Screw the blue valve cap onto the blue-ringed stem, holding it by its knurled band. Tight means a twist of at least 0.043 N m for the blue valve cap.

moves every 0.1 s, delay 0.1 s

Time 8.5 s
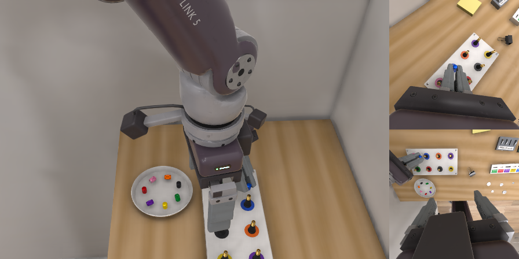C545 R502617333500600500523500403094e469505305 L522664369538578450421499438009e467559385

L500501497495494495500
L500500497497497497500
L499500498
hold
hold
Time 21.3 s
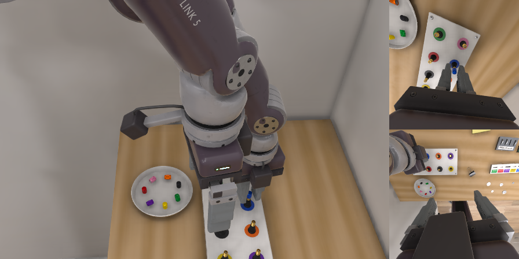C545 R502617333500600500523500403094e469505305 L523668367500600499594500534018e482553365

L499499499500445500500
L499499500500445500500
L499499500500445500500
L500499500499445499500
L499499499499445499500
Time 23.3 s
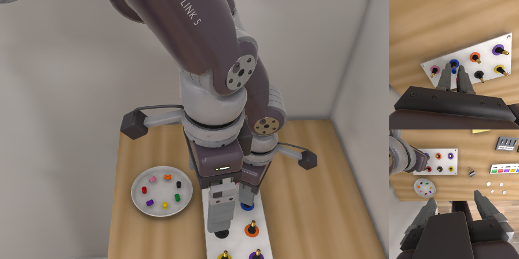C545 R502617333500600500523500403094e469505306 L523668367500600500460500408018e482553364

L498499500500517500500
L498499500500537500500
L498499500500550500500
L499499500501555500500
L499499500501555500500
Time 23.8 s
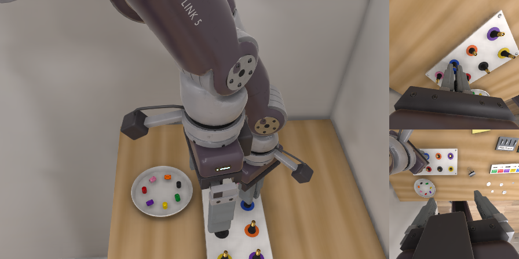C545 R502617332500600500523500403094e469505306 L523668367500600500420500440009e482553365

L499499499500555500500
L499499499500555500500
L498499500501555500500
L498499500501555500500
L498499500500555501500
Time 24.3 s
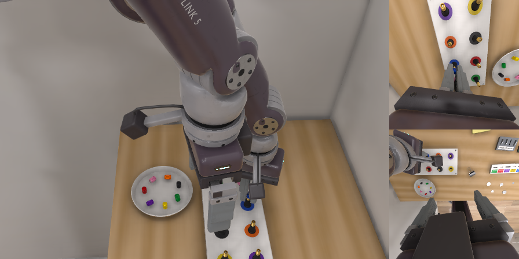C545 R502618333500600500523500403094e469505306 L523668367501600500407501537009e482553364

L498499500500555501500
L498499499501555500500
L498499499501555500500
Re501502500 L498499499501555501500e503500500
L498499500500555501500
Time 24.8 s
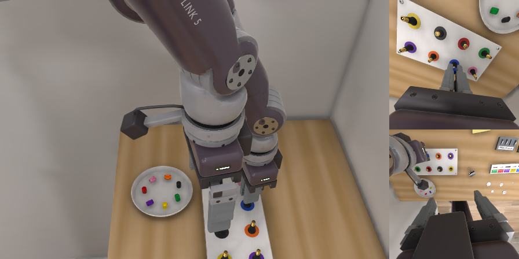C545 R502617333500600500523500403094e469505306 L523668367501600500473501596009e482553364

L498499500500556500500
L498499500501555500500
L499499499501555500500
L499499499501555500500
L498499499501555500500
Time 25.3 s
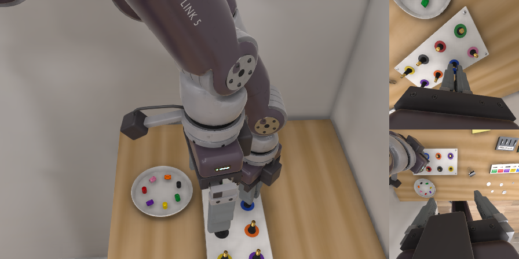C545 R502617333500600500523500403094e469505305 L523668367500600499575500567009e483553365

L498499500501555500500
L498499500500555501500
L498499500500555500500
L498499499501555500500
L498499499501556500500
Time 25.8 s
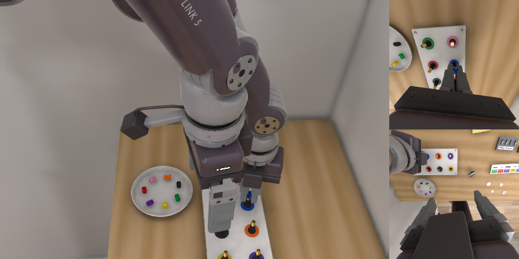C545 R502618332500600500523500403094e469505305 L523668367501600499596499472009e482553365

L498500499500556500500
L498500500500553500500
L498500500501543500500
L498500500500532500500
L498499500500518501500
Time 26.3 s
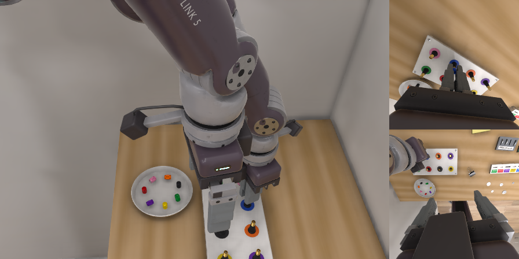C545 R502617332500600500523500403094e469505305 L523669367501600500537500407009e482553364

hold
hold
hold
L498499500500488500510
L499499500500475500509
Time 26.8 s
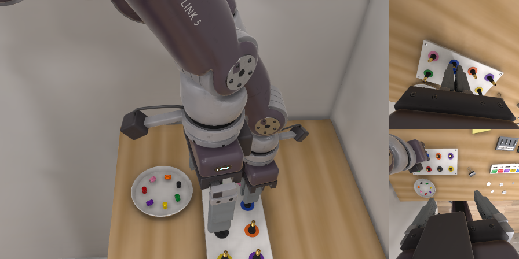C545 R502617332500600500523500403094e469505305 L523669367500600500529500404009e482553364

L499499500500461500500
L500499499500451500500
L500499499501446500500
L499499499501444500500
L499499500500444500500
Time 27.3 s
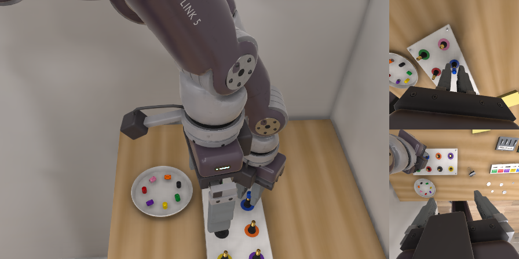C545 R502617333500600500523500403094e469505305 L523669367500600500584500446018e482554364

L499499500500445500500
L499499500500445500500
L499499499500445500500
L499499500500445500500
L499499500500445500500
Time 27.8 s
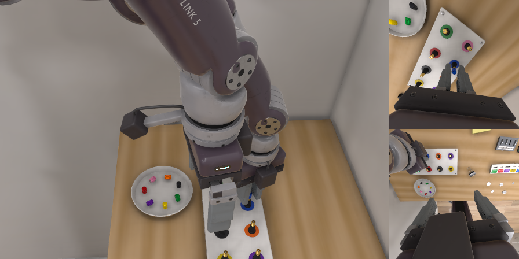C545 R502617333500600500523500403094e469505305 L523669367499600500585501552018e482554364

L499499499500445500500
L499499499500445500500
L499499499500445500500
L499499500500445500500
L499499500500445500500
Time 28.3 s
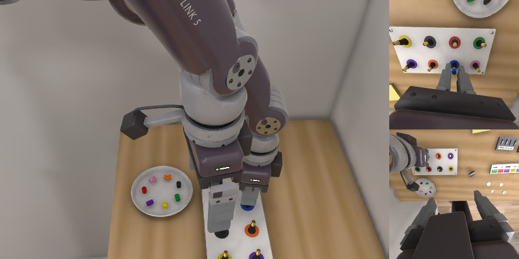C545 R502617333500600500523500403094e469505305 L523669366499600499500501600018e482554365

L499499500500444500500
L500498499500444500500
L500498499500445500500
L499499499500445500500
L499499500500445500500
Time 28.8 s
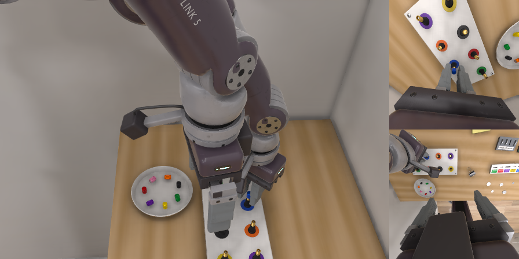C545 R502617333500600500523500403094e469505305 L523669366499600499415500553018e482554365

Re501502500 L499499500500445500500e503498500
L499499500501445500500
L498500499501444500500
L499499499500444499500
L499499499500445499500
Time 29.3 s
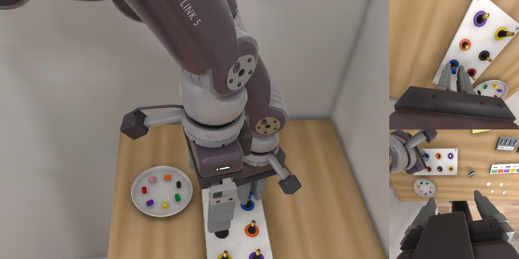C545 R502617333500600500523500403094e469505305 L523669366500600499411499455018e483553365

L500499500500447500500
L499499500500456500500
L499499500500470500482
L499499499500495500500
L499499499500518500500
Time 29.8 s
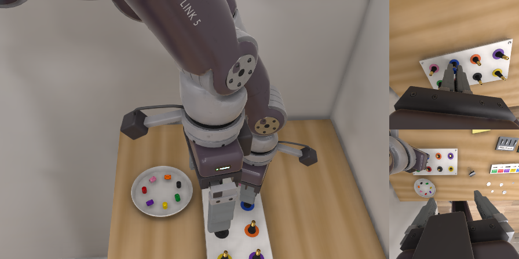C545 R502617333500600500523500403094e469505305 L523669367500600499465499406009e483553365

L499499499500537500500
L499499499500549500500
L499499499500555500500
L499499499500555500500
L499499499500555500500
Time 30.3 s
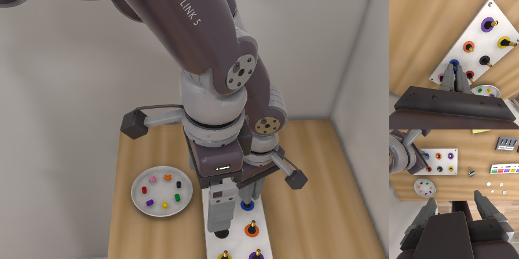C545 R502618333500600500523500403094e469505305 L523669367500600499409499458009e483553365

L499499499500555500500
L498499499500555500500
L498499499500555500500
L498499499500555501500
L498499499500555501500
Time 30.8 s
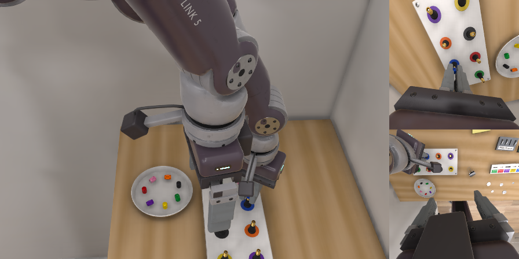C545 R502618333500600500523500403094e469505305 L523669367500600499416500555009e482553365

L498499499500555500500
L497499499500555500500
L497499499500555501500
L497499499500555501500
L497499499500555501500
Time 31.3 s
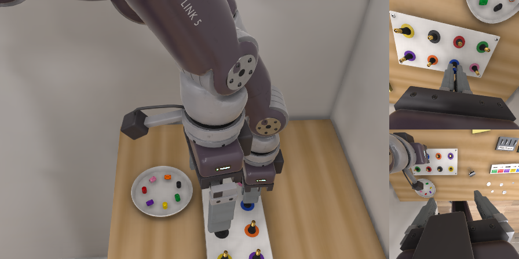C545 R502618333500600500523500403094e469505305 L523669367499600500502500600009e482554364

L497499500500556500500
L497499500500556500500
L497499500501555501500
L498499500501555501500
L498499500500555500500
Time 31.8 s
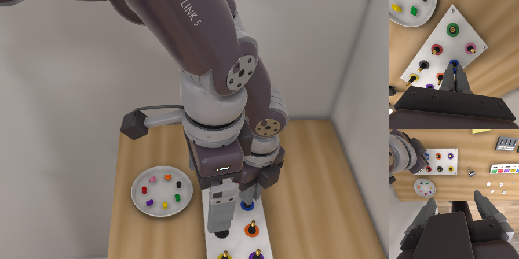C545 R502618332500600500523500403094e469505305 L523669366500600500586500551009e482554364

L498499500500555500500
L498499501501555500500
L498500501501556500500
L498500501500555500500
L499500500500555500500
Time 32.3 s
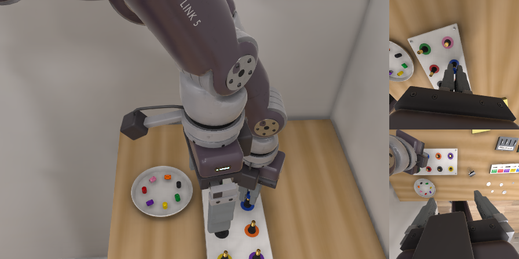C545 R502617332500600500523500403094e469505305 L523669366500600500588500453009e482554364

L499500500501553500500
L499500500501544500500
L499500500500532500500
L499499500500517500500
L499499500500506500500
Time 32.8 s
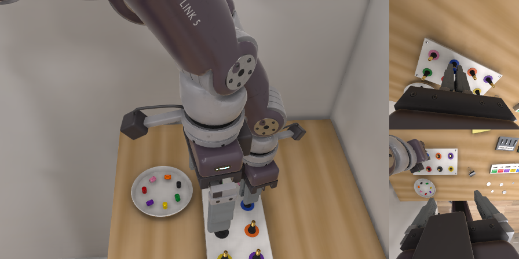C545 R502617333500600500523500403094e469505305 L523669367500600500533500406009e482554364

hold
hold
L499499500500488500510
L499499500500475500509
L499499500500461500500
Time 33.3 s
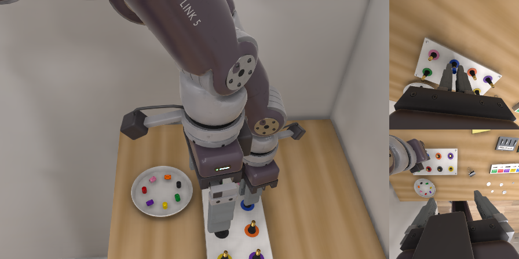C545 R502617332500600500523500403094e469505305 L523669367500600499538499408019e482554364

L500499499500451500500
L500499499500446500500
L499499499500445500500
L499499500500445500500
L499499500500445500500
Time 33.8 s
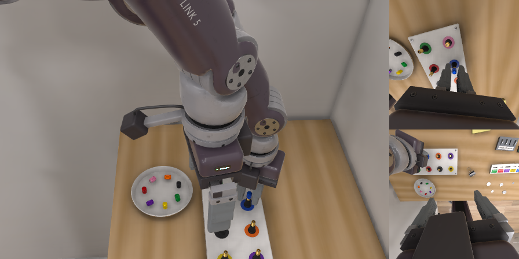C545 R502617333500600500523500403094e469505305 L523669366500600499597500475018e482554364

L499499500500445500500
L499499499500445500500e503499500
L499499499500445500500
L499499500500445500500
L499499500499445500500
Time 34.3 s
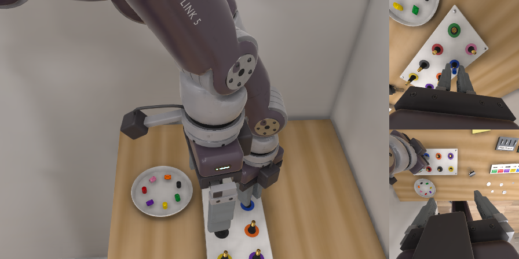C545 R502617333500600500523500403094e469505305 L523669366500600500572500569018e483554364

L499499500499445500500
L499499499500445500500
L499499499500445500500
L499498499500445500500
L499498500500445500500
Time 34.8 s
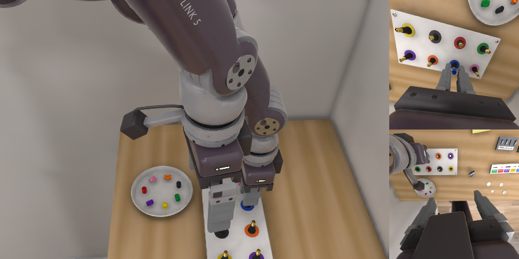C545 R502617333500600500523500403094e469505305 L523669366500600499479501598018e483554364

L499499500500445500500
L499499500499445500500
L499499500499445499500
L499499499500445499500
L499499499500445500500
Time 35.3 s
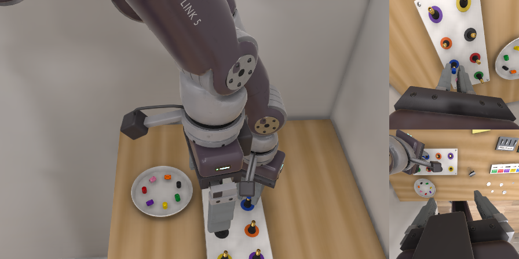C545 R502617333500600500523500403094e469505305 L523669367501600499406501534018e482553365

L499499499500445500500
L499499500500445500500
L499499500500445500500
L499499500500444500500
L499499499500447500500
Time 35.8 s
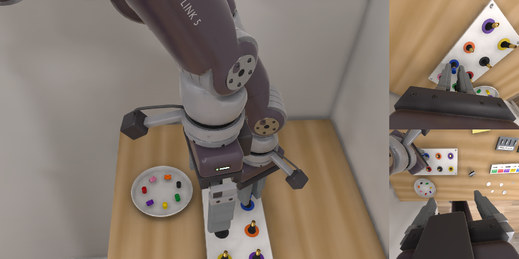C545 R502617333500600500523500403094e469505305 L523669367500600500421500438018e482553364

L499499499500456499500
L499499500500470499482
L499498500500494500500
L499498499500518500500
L499498499500537500500
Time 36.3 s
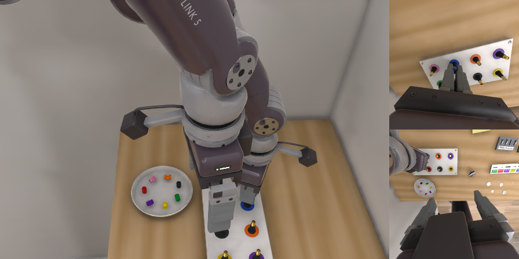C545 R502618333500600500523500403094e469505305 L523669367500600500460500409009e482553364

L499499499500549500500
L499499499500554500500
L499499499500555500500
L499499499500555500500
L499499499500555500500
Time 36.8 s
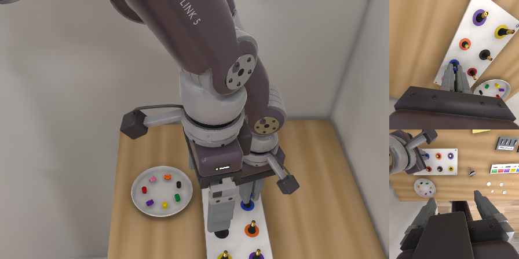C545 R502617333500600500523500403094e469505305 L523669367500600499406500467009e482554365

L499499499500556500500
L498499499500555500500
L498499499500555500500
L498499499501555500500
L498499499501555500500
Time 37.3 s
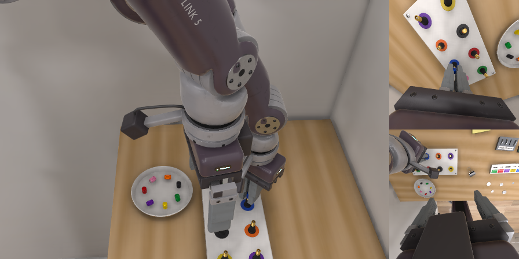C545 R502618333500600500523500403094e469505305 L523669367500600499422501563009e482554365

L498499499500556500500
L498499499500555500500
L497499499500555500500
L497499499501555500500
L497499500501555501500e503500500
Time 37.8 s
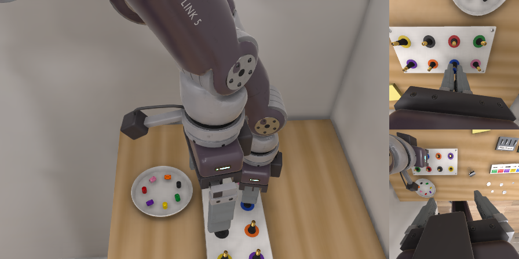C545 R502618333500600500523500403094e469505305 L523669367501600499513501599009e482554365

L497499500501555501500
L498499500500556500500
L498499500500555500500
L498499500501555500500
L498499500501555500500
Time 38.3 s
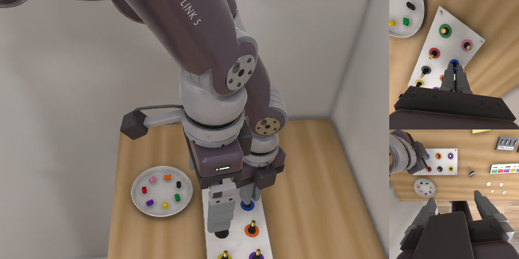C545 R502617333500600500523500403094e469505305 L523669366500600499595500532009e483554365

L498499500500555500500
L498499500500555500500
L498499500501555500500
L499499500501555500500
L499499500500553500500
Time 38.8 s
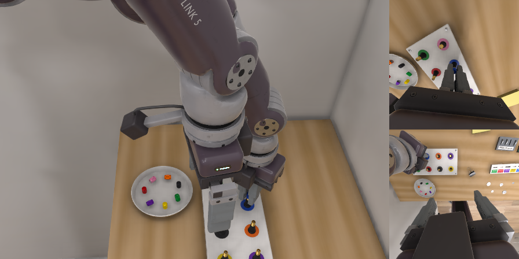C545 R502617333500600500523500403094e469505305 L523669366500600500577500436009e482553364

L499499500500544500500
L499499500500532500500
L499499500500517500500
L499499500500506500500
hold
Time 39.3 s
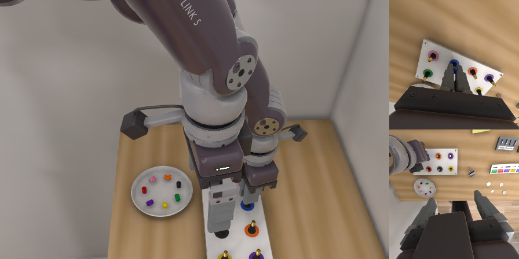C545 R502617332500600500523500403094e469505305 L523669367500600499528499404009e482554365

hold
L499499500500489500510
L499499500500476500509
L499499500500461500500
L499499499500451500500
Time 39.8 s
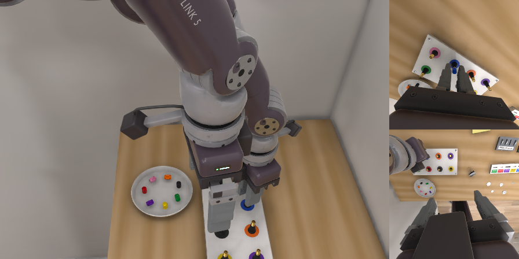C545 R502617333500600500523500403094e469505305 L523669367500600499543499410018e482554365

L499499499500446500500
L499499499500445500500
L499499500500445500500
L499499500500445500500
L500498500500445500500
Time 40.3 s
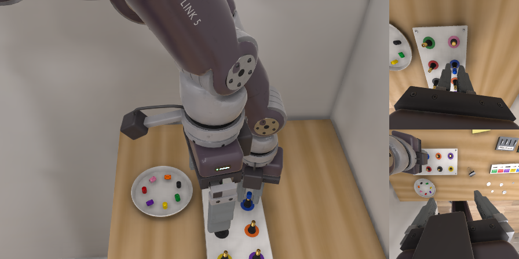C545 R502617333500600500523500403094e469505305 L522669367500600499599500484018e482554365

L500498499500445500500
L499499499500445501500
L498499499500445501500
L498499500500445500500
L499499500500445500500
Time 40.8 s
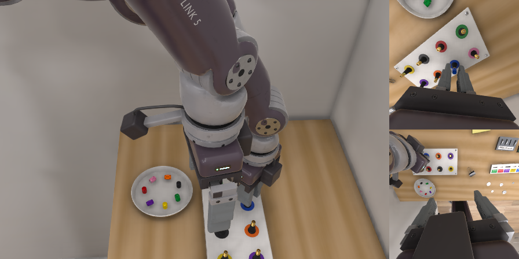C545 R502617333500600500523500403094e469505305 L523669366499600499557501582018e482554364

L499499500500445500500
L499499499500445500500
L499499499500445500500
L499499500500445500500
L499499500500444499500
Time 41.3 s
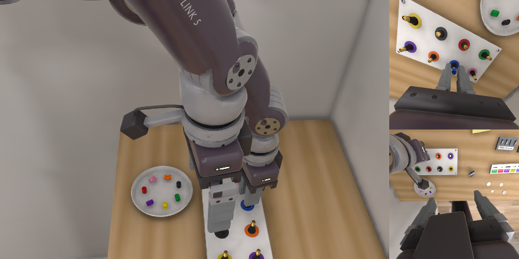C545 R502617333500600500523500403094e469505305 L523669366499600499460500592018e482554364

L500499499500445499500
L499499499499445500500
L499498500499445500500
L499498500500445500500
L500499500500445500500
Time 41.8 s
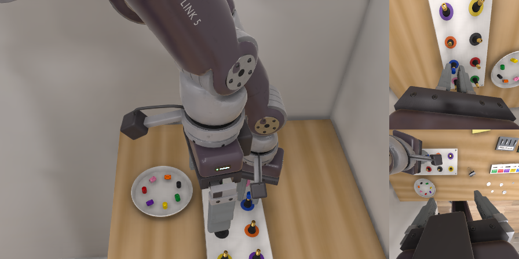C545 R502617333500600500523500403094e469505305 L523669367500600499401500515018e482554365

L500499499500445500500
Re501502500 L499499499500445500500e503498500
L499499499500445500500
L498499500500446500500
L499499500500456500500
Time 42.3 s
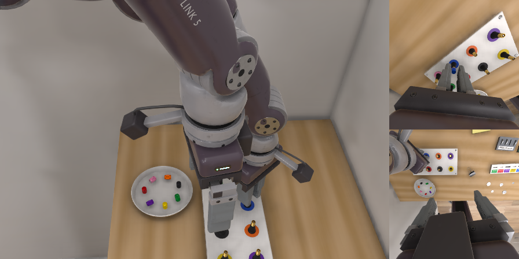C545 R502617333500600500523500403094e469505305 L523669366500600499435499424018e483553365

L499499500500470500482
L499499500501494500500
L499499500501517499500
L499499499500538499500
L499499499500550500500
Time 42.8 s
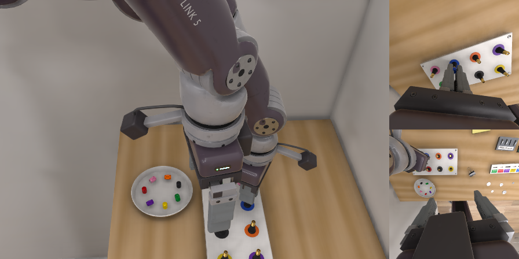C545 R502617333500600500523500403094e469505305 L523669367501600500449500414009e483553364

L499499499500554500500
L499499499500555500500
L499499499500555500500
L499499499500555500500
L498499499500555500500
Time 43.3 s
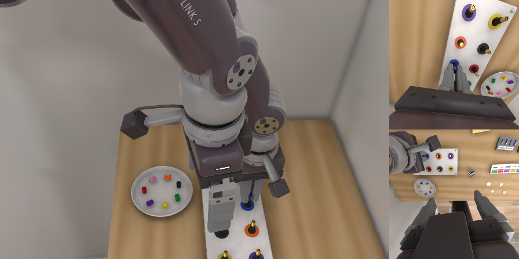C545 R502617333500600500523500403094e469505305 L523669367500600499400500497009e483553365

L498499499500555500500
L498499499500555500500
L498499499500556500500
L498499499501556500500
L498499499501555500500
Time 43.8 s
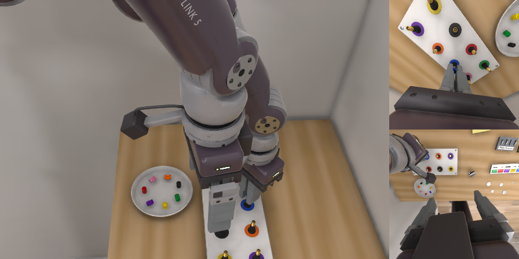C545 R502618333500600500523500403094e469505305 L523669367500600499445501583009e482553365

L498499499500555501500
L498499499500555501500
L497499499500555500500
L498499500500555500500
L498499500501555500500
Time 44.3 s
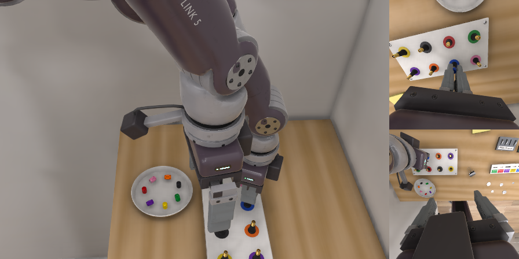C545 R502617333500600500523500403094e469505305 L523669367500600499532501595009e482554365

L498499500501555500500
L498499500501555500500
L498499500500555501500
L498499500500555500500
L498499500500555500500
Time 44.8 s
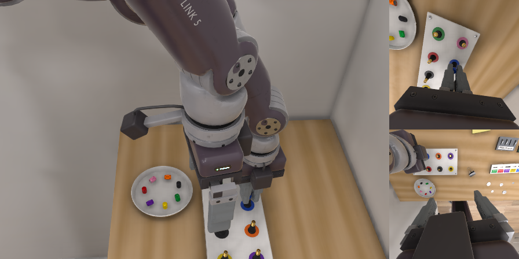C545 R502618333500600500523500403094e469505305 L523669366499600499599501512009e482554364

L498500500501555500500
L498500500501555500500
L499500500500555500500
L499500500500553500500
L499500500500544500500
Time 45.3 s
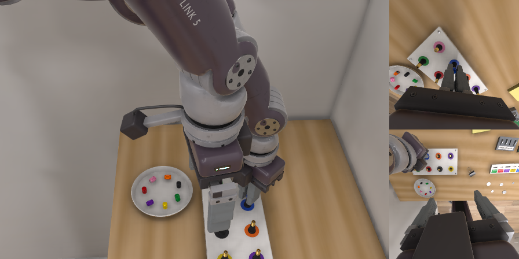C545 R502617333500600500523500403094e469505305 L523669366500600499563500422009e482554364

L499499500500532500500
L499499500500517500500
hold
hold
L499499500500489499510
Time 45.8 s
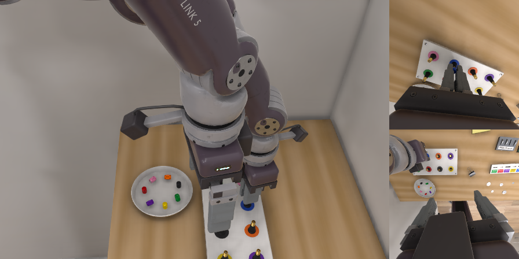C545 R502617332500600500523500403094e469505305 L523669367500600499528500404009e482554364

L499499500500476500509
L499499500500461500500
L500499499500451500500
L499499499500446500500
L499499499500444500500
